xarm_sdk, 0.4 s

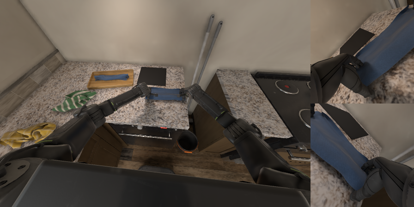R 642 -145 927, 1 0 -100, 99 14 1, 69, tips 12 -2 104, 18 80 105, 3 80 105, -10 80 102, -23 78 90. L 628 106 926, 2 0 -100, -100 0 -2, 70, tips 12 3 105, 18 -80 105, 3 -80 105, -11 -81 103, -23 -79 90. Base. Head 6 54. Camera 126 7 1542, 58 6 -81, 10 -100 0
right.set_servo_cartesian([641.6, -144.7, 926.7, 179.6, 0.2, 98.2])
right.set_gripper_position(724)
right.move_thumb(12.4, -1.5, 104.3)
right.move_index(18.2, 79.6, 105.4)
right.move_middle(3.2, 79.9, 105.1)
right.move_ring(-10.1, 80.2, 102.3)
right.move_little(-22.9, 78.3, 90.4)
left.set_servo_cartesian([628.4, 105.7, 925.6, -178.9, 0.1, -90.2])
left.set_gripper_position(740)
left.move_thumb(12.1, 2.5, 104.7)
left.move_index(18.0, -80.1, 105.5)
left.move_middle(3.2, -80.5, 105.1)
left.move_ring(-10.9, -80.7, 102.5)
left.move_little(-22.6, -78.8, 90.2)
base.move(0.0, 0.0, 0.0)
head.move(5.7, 54.3)

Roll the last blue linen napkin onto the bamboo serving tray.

right.set_servo_cartesian([641.7, -144.9, 924.8, 179.8, 0.1, 98.2])
right.set_gripper_position(658)
right.move_thumb(12.4, 5.5, 104.8)
right.move_index(17.2, 76.1, 105.8)
right.move_middle(3.2, 78.1, 105.0)
right.move_ring(-10.1, 74.7, 102.3)
right.move_little(-22.9, 76.3, 91.4)
left.set_servo_cartesian([628.2, 106.5, 922.7, -179.5, 0.1, -90.2])
left.set_gripper_position(690)
left.move_thumb(13.3, -3.9, 105.0)
left.move_index(17.5, -77.1, 105.5)
left.move_middle(3.2, -78.1, 105.0)
left.move_ring(-10.9, -75.7, 102.5)
left.move_little(-23.6, -77.8, 90.7)
base.move(-0.1, 0.0, 0.0)
